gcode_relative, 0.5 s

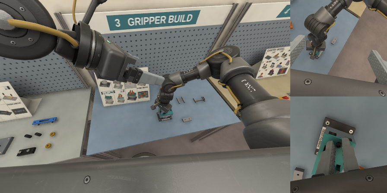R 458 -146 961, 0 0 -100, 75 66 0, 14. L 335 -17 1450, 32 -74 -59, -88 -47 12, 110. Base. Camera 124 -5 1613, 59 -4 -80, -6 -100 0

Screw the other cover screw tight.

T1 G91 G1 X-0.3 Y0.0 Z-0.3 A0.0 B0.0 C12.6 S13.8
